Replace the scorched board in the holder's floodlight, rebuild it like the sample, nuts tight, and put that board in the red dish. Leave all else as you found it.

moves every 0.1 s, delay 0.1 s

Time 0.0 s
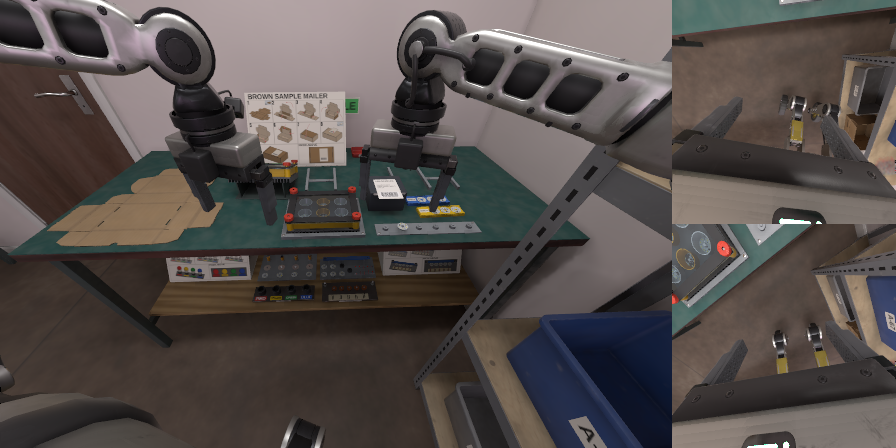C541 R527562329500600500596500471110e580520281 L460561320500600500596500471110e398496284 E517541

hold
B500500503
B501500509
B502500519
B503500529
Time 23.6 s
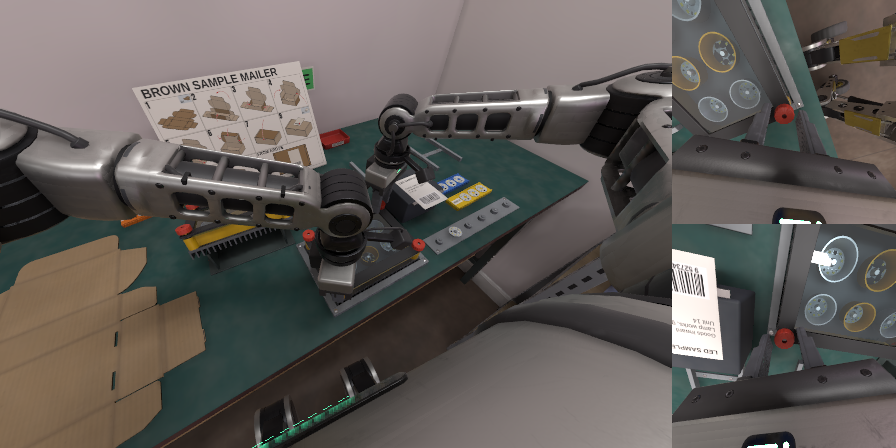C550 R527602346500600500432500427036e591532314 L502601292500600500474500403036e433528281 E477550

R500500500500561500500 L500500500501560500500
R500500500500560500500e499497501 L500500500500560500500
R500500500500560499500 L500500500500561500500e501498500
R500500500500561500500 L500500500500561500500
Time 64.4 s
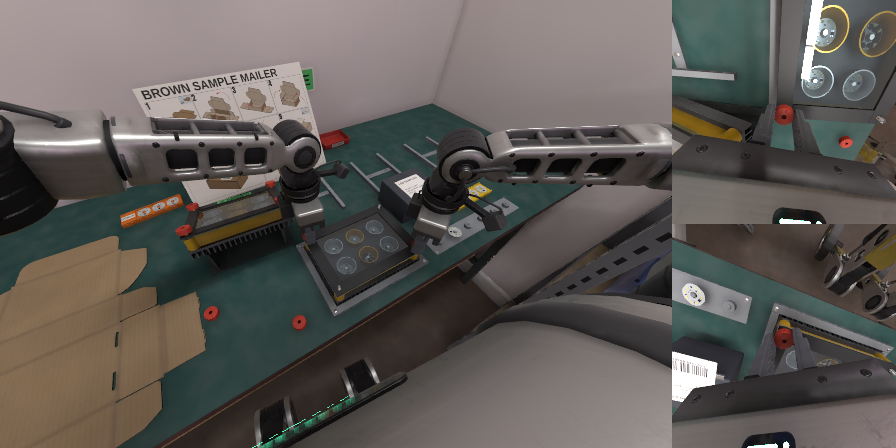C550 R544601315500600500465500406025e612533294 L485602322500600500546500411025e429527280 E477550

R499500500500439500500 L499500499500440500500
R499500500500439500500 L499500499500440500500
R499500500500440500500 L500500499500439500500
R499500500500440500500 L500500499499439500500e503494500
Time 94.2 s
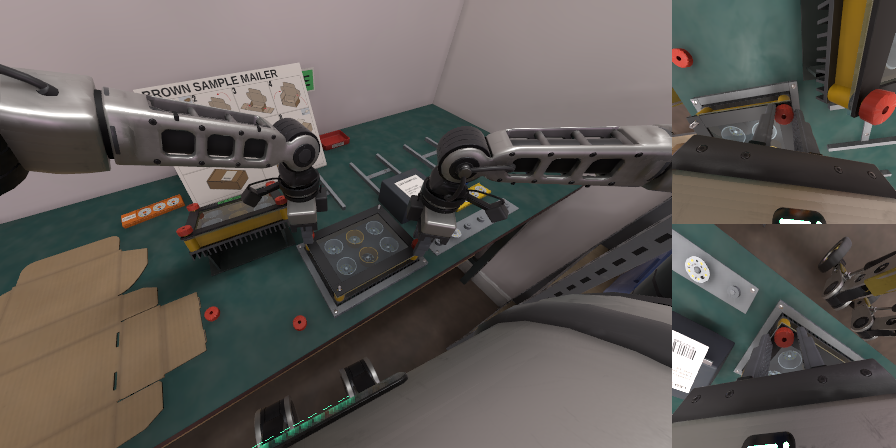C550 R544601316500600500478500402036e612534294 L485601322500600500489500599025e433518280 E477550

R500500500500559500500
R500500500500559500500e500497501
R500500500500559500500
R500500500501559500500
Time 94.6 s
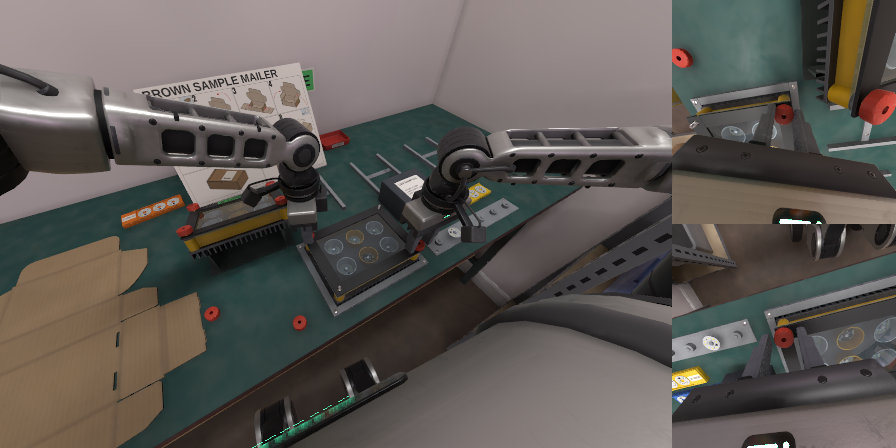C550 R544601315500600500407500464036e612534293 L485601322500600500489500599025e433518280 E477550

R500500500500559500500
R500500500500559500500
R500500500500559500500
R500500500500558500500
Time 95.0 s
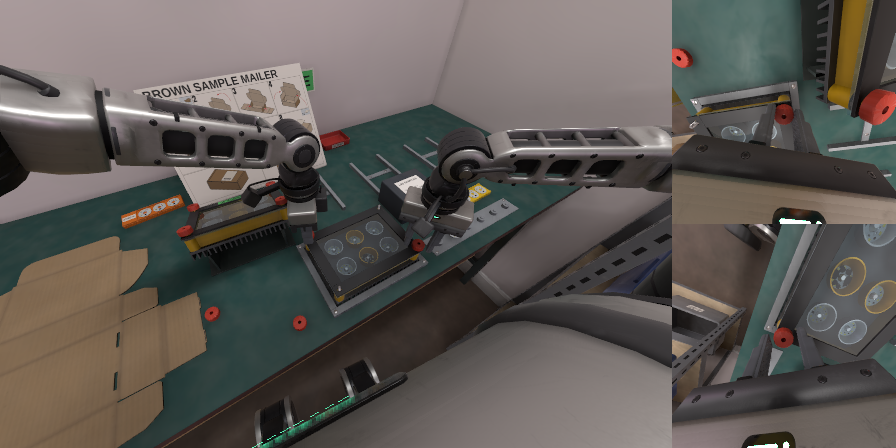C550 R544601316500600501413499549036e612535293 L485601322500600500489500599025e433518280 E477550

R500500500500554500500
R500500500499535500500
R500500500499509500483
R500500500500478500500
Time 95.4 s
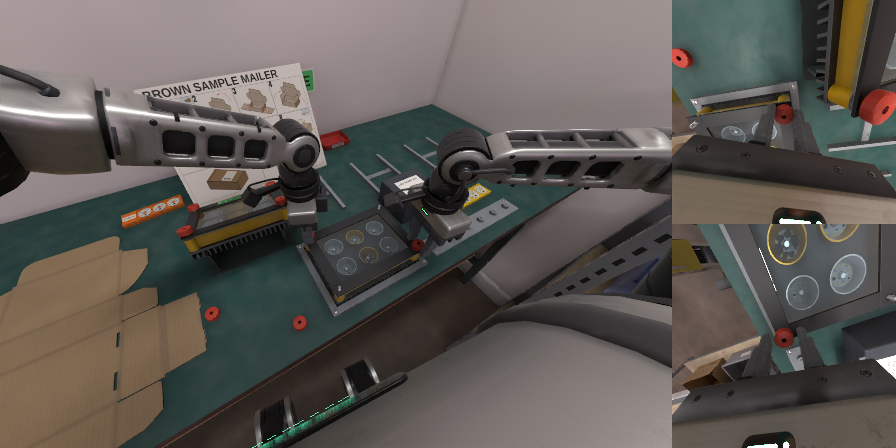C550 R544601315500600500467500594036e612535293 L485601322500600500489500599025e433518280 E477550

R500500500500454500500
R500500500500443500500
R500500500500441500500e500498501
R500500500500441500500
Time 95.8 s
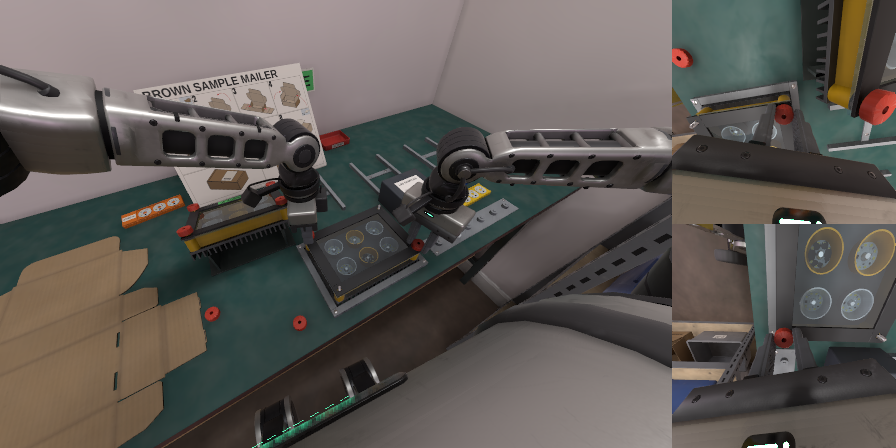C550 R544601316500600500423500564025e612535293 L485601322500600500489500599025e433518280 E477550

R500500500500441500500
R500500500500441500500
R500500500500441501500
R500500500500441501500
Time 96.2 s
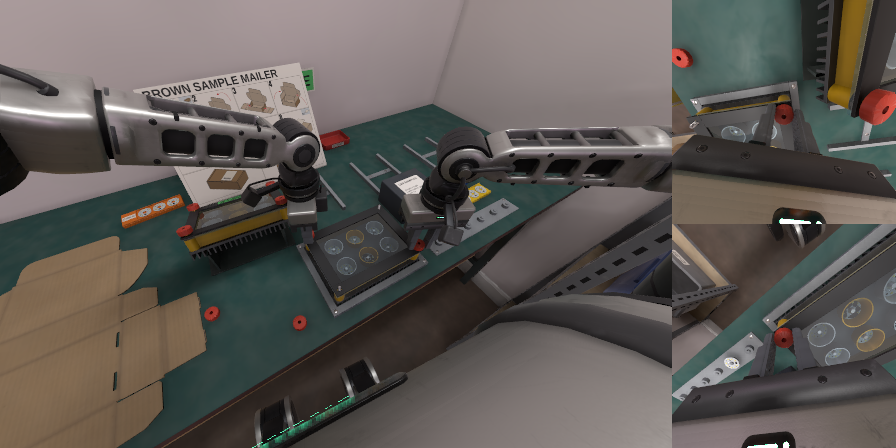C550 R544601315500600500402500481025e612535294 L485601322500600500489500599025e433518280 E477550

R500500500500442500500
R500500500500442500500e499498502
R500500500500441500500
R500500500500441500500
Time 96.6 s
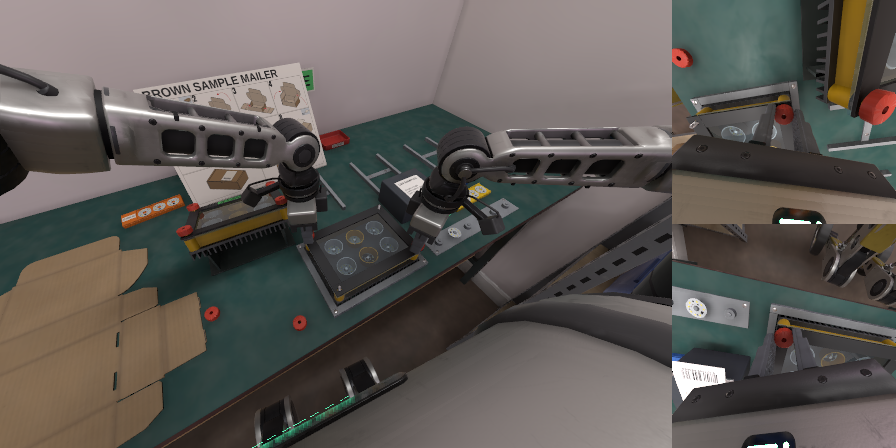C550 R544601315500600500451500413025e612534293 L485601322500600500489500599025e433518280 E477550

R500500500500441500500
R500499500500441500500
R500500500500441500500
R500500500500441500500
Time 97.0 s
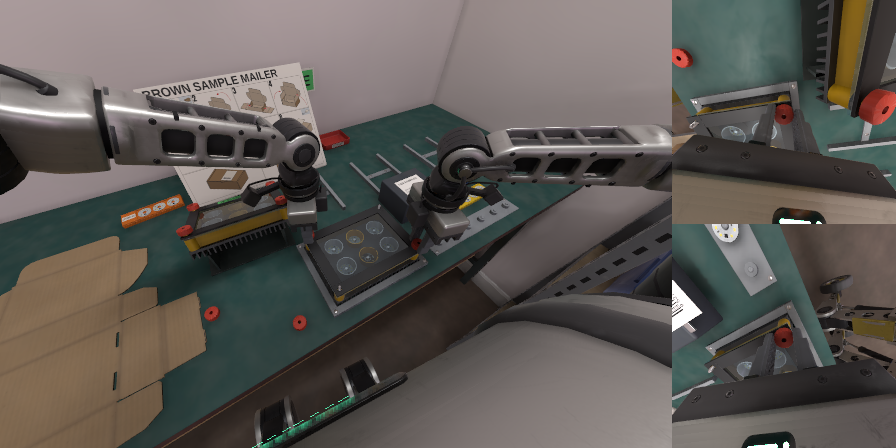C550 R544601316500600500535500407025e612534294 L485601322500600500489500599025e433518280 E477550

R500500500500442500500
R500500500500442500500e499497502
R500500500500441500500
R500499500500441500500
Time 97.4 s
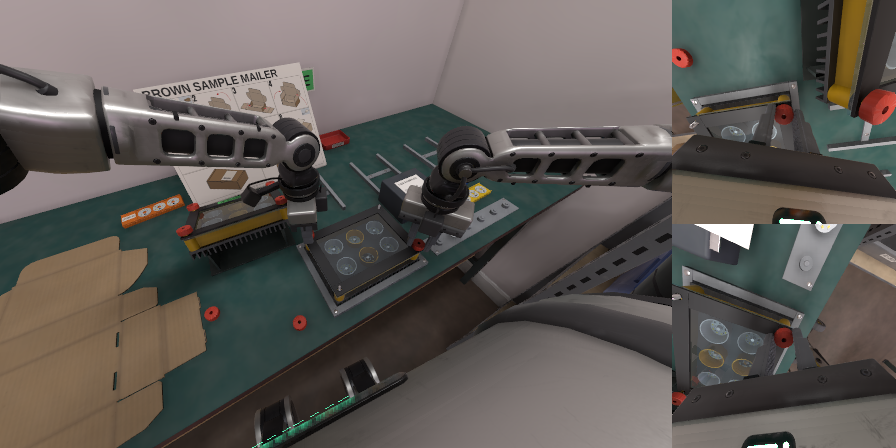C550 R544601315500600500590500457025e612534294 L485601322500600500489500599025e433518280 E477550

R500500500499441500500
R500500500500441500500
R500500500500445500500
R500499500500466500500
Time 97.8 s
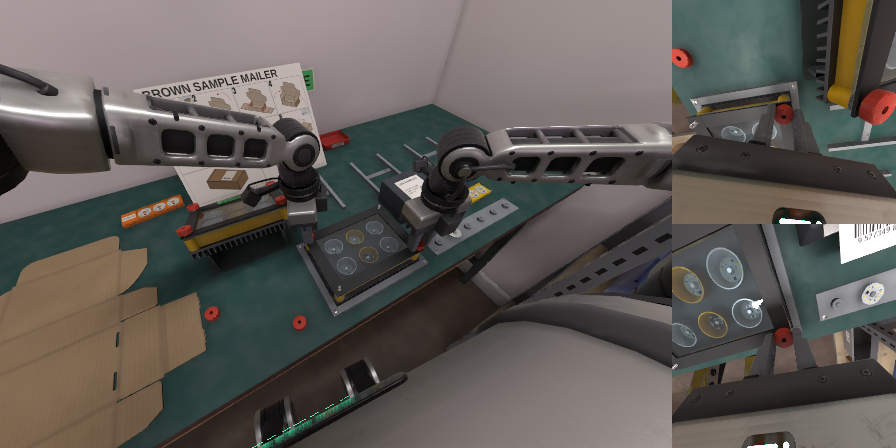C550 R544601316500600500586500551025e612534294 L485601322500600500489500599025e433518280 E477550

R500498500500487500500
R500498500
hold
hold
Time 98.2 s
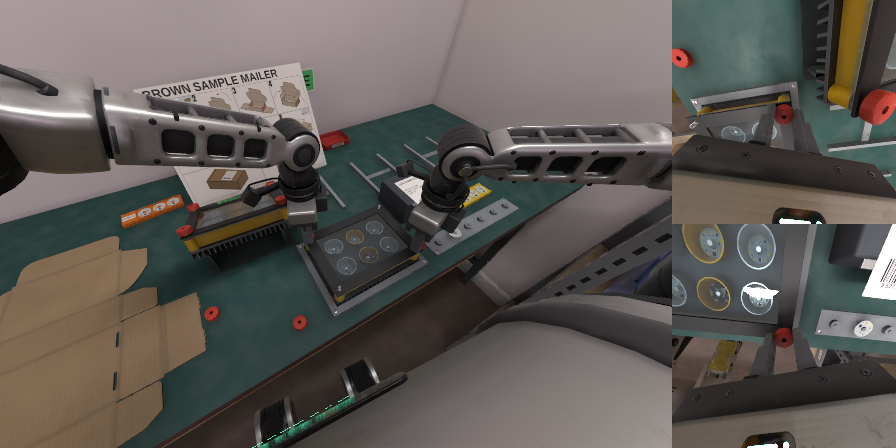C550 R544600316500600500566500575025e612534294 L485601322500600500489500599025e433518280 E477550

R500501500
R500502500500505500511
R500502500500525500500
R500501500500546500500
R500500500500556500500
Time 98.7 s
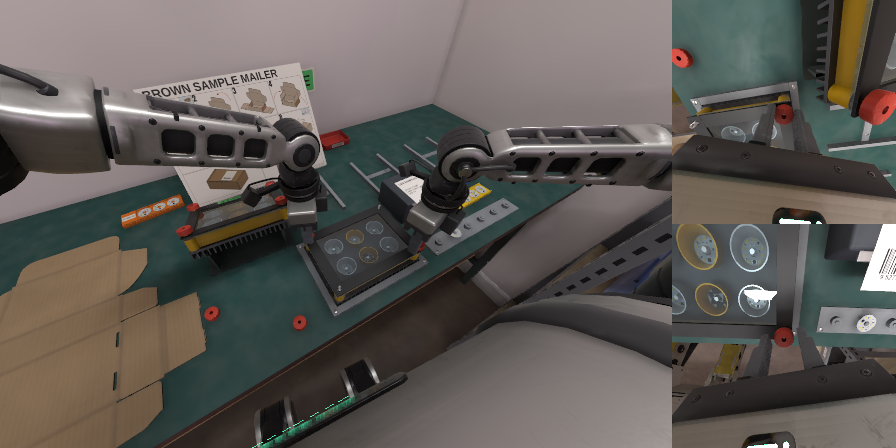C550 R544601315500600500577500564036e612534294 L485601322500600500489500599025e433518280 E477550

R500500500500558500500
R500500500500559500500e499497502
R500500500500559500500
R500499500500559500500
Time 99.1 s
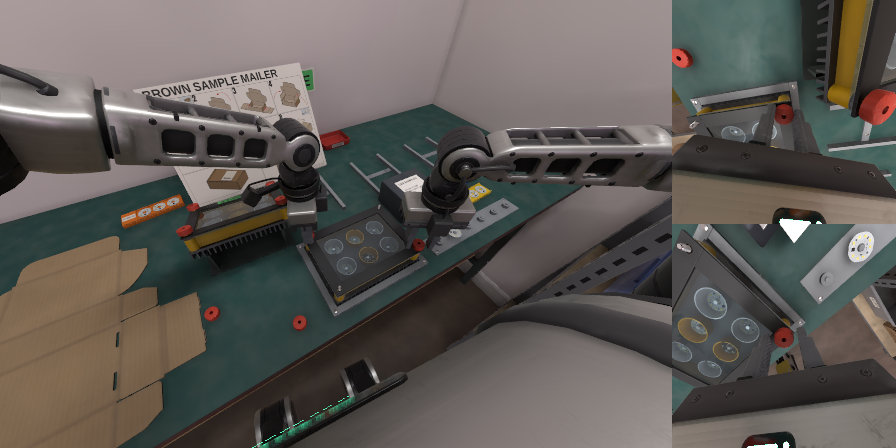C550 R544601315500600500599500485036e612534294 L485601322500600500489500599025e433518280 E477550

R500500499499559500500
R500500500500559500500
R500500500500559500500
R500500500500558500500
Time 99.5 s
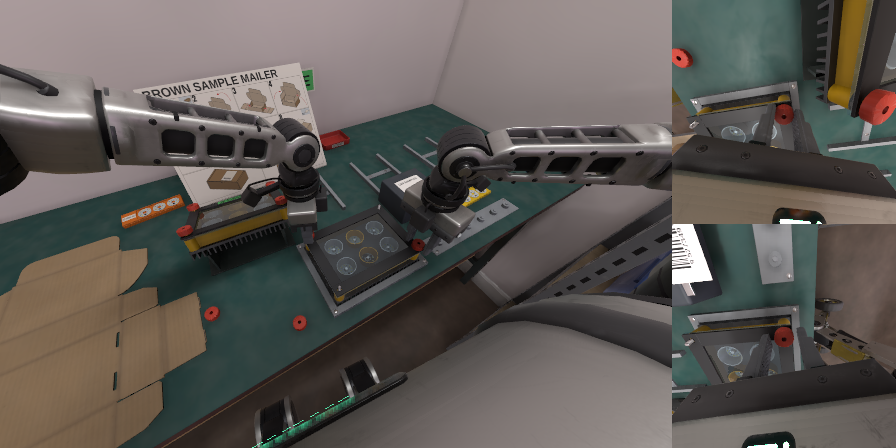C550 R544601316500600500551500414036e612534294 L485601322500600500489500599025e433518280 E477550

R500500500500558500500
R500500500500559500500
R500500500500559500500
R500500500500559500500
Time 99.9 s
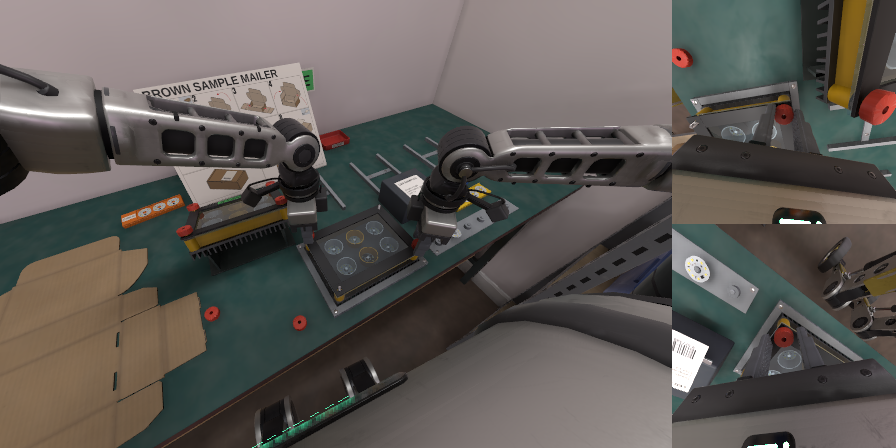C550 R544601315500600500468500405036e612534293 L485601322500600500489500599025e433518280 E477550

R500500500500559500500
R500500500500559500500e499497502
R500500500500559500500
R500500501500558500500
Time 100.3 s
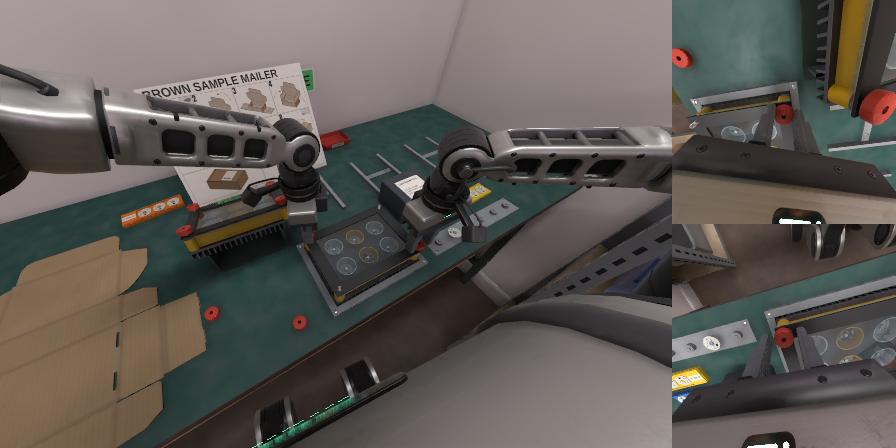C550 R544601315500600500407500464036e612534293 L485601322500600500489500599025e433518280 E477550

R500501500500558499500
R500500500500559499500
R500500500500559500500
R500500500500559500500
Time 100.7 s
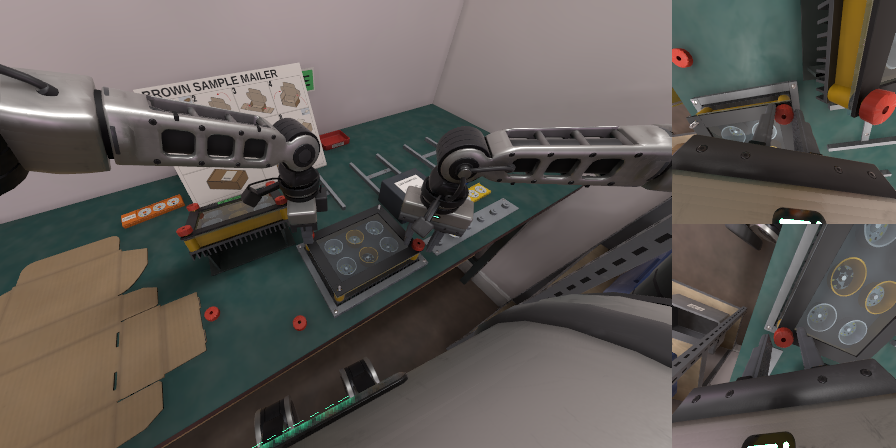C550 R544601315500600500412500548036e612534294 L485601322500600500489500599025e433518280 E477550

R500500500500555500500
R500500500500535500500
R500500500500509500483
R500500500500477500500
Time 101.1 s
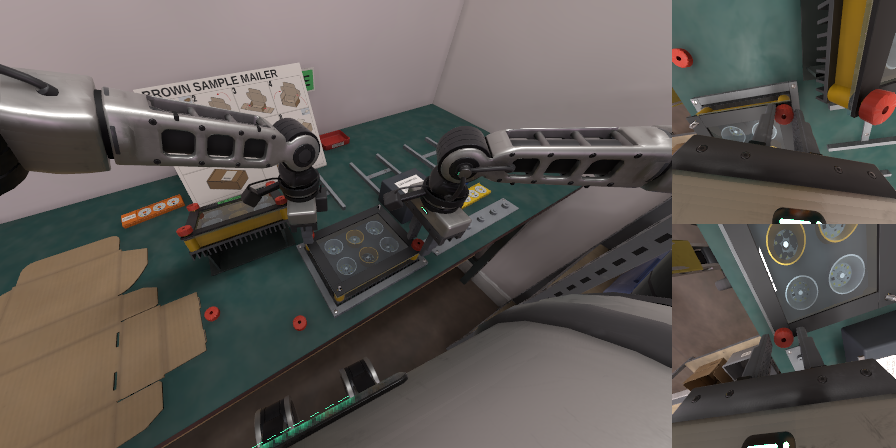C550 R544601316500600500467500594036e612535294 L485601322500600500489500599025e433518280 E477550

R500500500500453500500
R500500500500443500500
R500500500500442500500e500497501
R500500500500441500500
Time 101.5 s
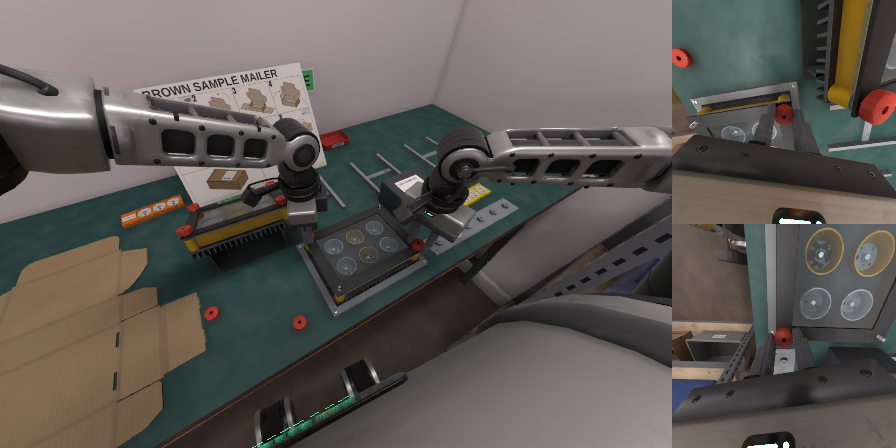C550 R544601316500600500422500563025e612535293 L485601322500600500489500599025e433518280 E477550

R500500500500441500500
R500500500500441500500
R500500500500442500500
R500500500500442500500
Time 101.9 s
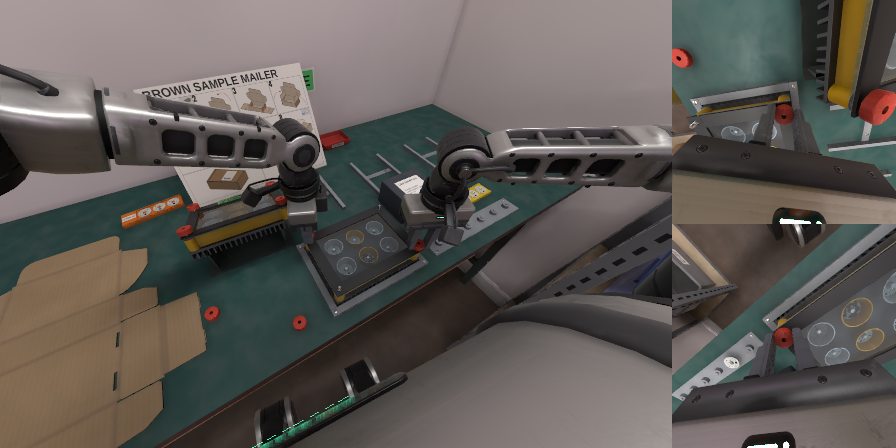C550 R544601316500600500402500481025e612534294 L485601322500600500489500599025e433518280 E477550

R500500500500441500500
R500500500500441500500
R500500500500441500500
R500499500499441500500
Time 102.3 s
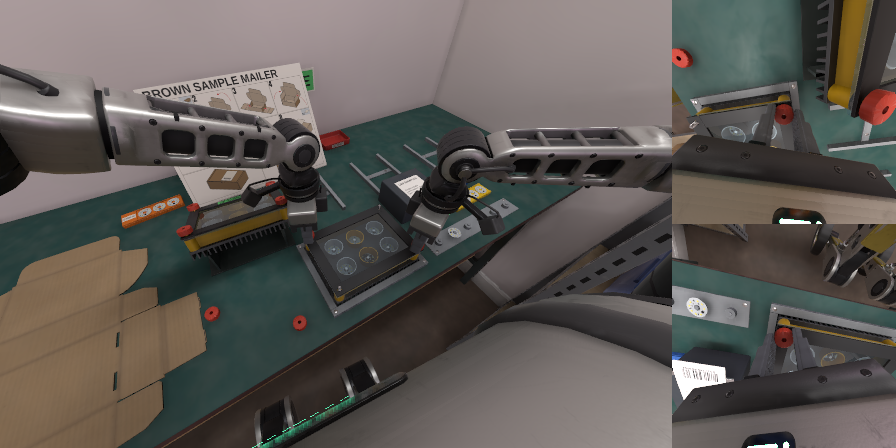C550 R544601316500600500451500413025e612535293 L485601322500600500489500599025e433518280 E477550

R500499500499441500500e500496502
R500500500500441500500
R499500500500441501500
R500500499500442500500
